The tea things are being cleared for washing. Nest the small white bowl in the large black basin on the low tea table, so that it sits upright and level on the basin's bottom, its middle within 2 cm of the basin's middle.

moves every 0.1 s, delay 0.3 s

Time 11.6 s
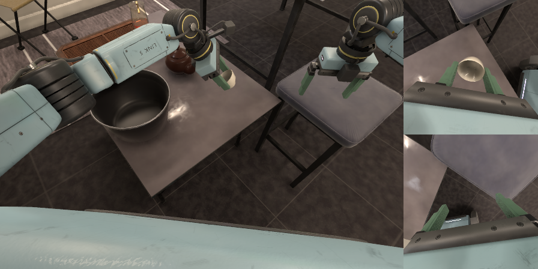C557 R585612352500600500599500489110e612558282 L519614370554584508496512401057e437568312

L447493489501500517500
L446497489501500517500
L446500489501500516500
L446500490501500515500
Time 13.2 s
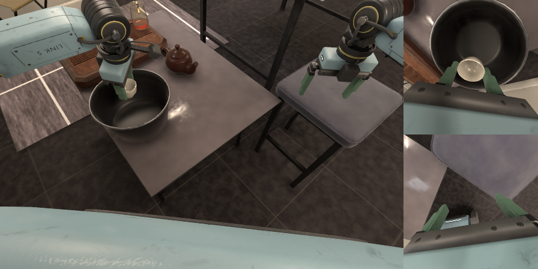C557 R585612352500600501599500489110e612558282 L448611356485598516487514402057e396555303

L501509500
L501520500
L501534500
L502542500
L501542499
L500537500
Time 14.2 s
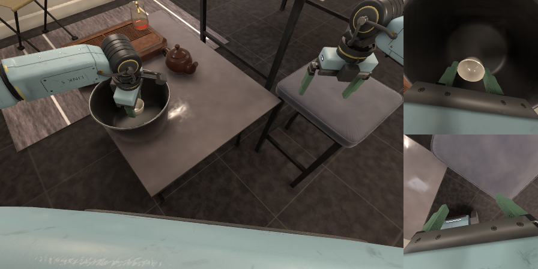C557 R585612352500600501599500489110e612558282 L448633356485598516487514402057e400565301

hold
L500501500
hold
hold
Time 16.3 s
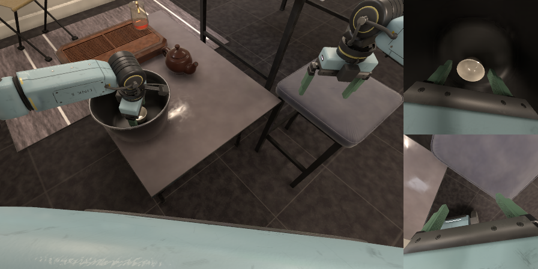C557 R585612352500600501599500489110e612558282 L448641356485598516487514402083e401568301

L500461501
L500451500
L501448499
L500448496
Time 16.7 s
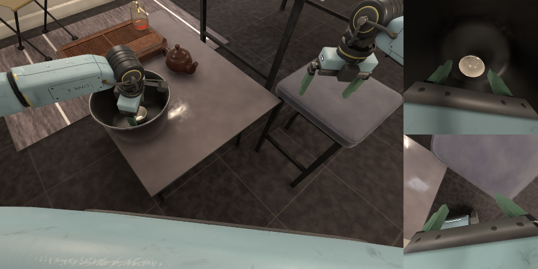C557 R585612352500600501599500489110e612558282 L448636356485598516487514402083e400566301

L499450489
L499456481
L499471473
L498484471499500501500
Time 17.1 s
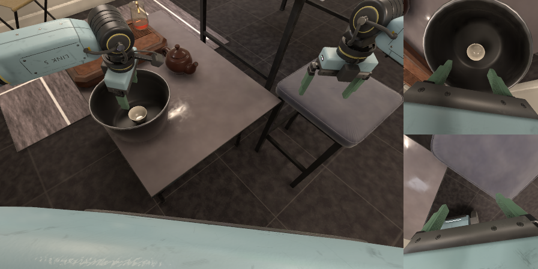C557 R585612352500600500599500489110e612558282 L448613355485597516487514402083e396557302

L498494478
L499498487
L499500494
hold
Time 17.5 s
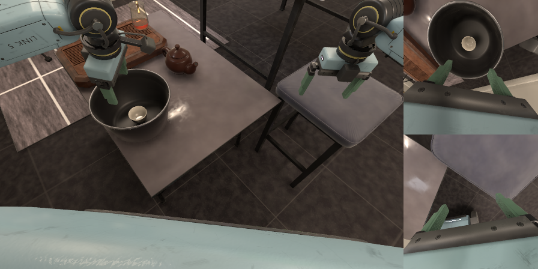C557 R585612352500600500599500489110e612558282 L448599345484597516487514402083e391551300

hold
hold
hold
hold
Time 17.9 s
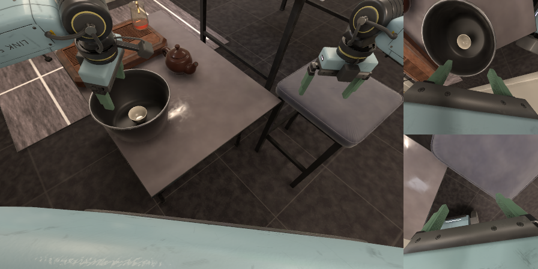C557 R585612352500600501599500489110e612558282 L447599341484597516487514402083e389551299

hold
hold
hold
hold
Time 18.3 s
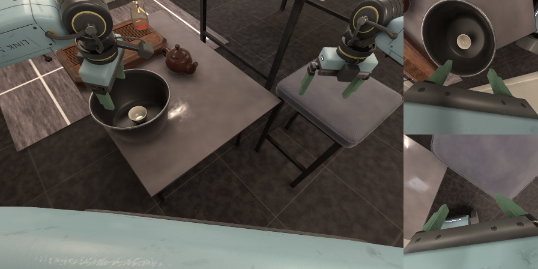C557 R585612352500600501599500489110e612558282 L447599341484597516487514402083e389551299

hold
hold
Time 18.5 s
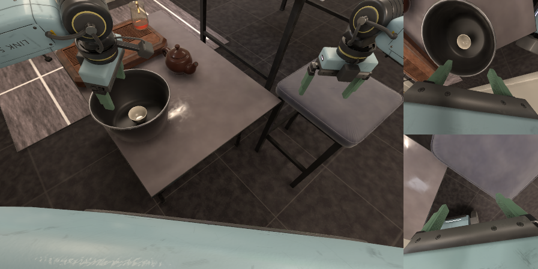C557 R585612352500600501599500489110e612558282 L447599341484597516487514402083e389551299

hold
hold
hold
hold
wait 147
done
